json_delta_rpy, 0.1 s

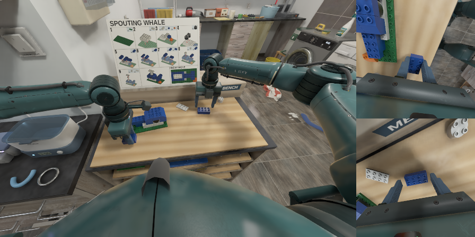R 544 -204 57, 0 0 -100, -17 -99 0, 73. L 376 134 81, 0 0 -100, -100 0 0, 30. Base. Head -7 48. Camera 107 -10 462, 66 -9 -74, -13 -99 0

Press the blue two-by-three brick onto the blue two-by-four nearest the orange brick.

{"left": {"position": {"x": 18.6, "y": 1.2, "z": 7.1}, "rotation": {"roll": 0.0, "pitch": 0.1, "yaw": 0.6}, "grip": 0.00}}
